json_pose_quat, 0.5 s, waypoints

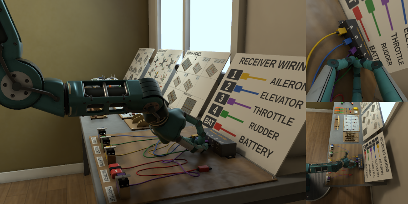R 609 28 32, 85 -5 -52, 22 -87 44, 3, tips 0 -13 153, -1 -1 144, -13 7 152. Camera 176 -621 301, 40 90 -20, 91 -41 -1
{"arm": {"position": [0.609, 0.028, 0.032], "rotation": [0.146, 0.848, 0.207, 0.466], "gripper": 0.003, "thumb": [0.000, -0.013, 0.153], "index": [-0.001, -0.001, 0.144], "middle": [-0.013, 0.007, 0.152]}}

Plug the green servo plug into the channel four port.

{"arm": {"position": [0.615, 0.026, 0.032], "rotation": [0.140, 0.845, 0.207, 0.473], "gripper": 0.005, "thumb": [0.000, 0.007, 0.141], "index": [-0.009, -0.005, 0.138], "middle": [0.013, -0.007, 0.135]}}
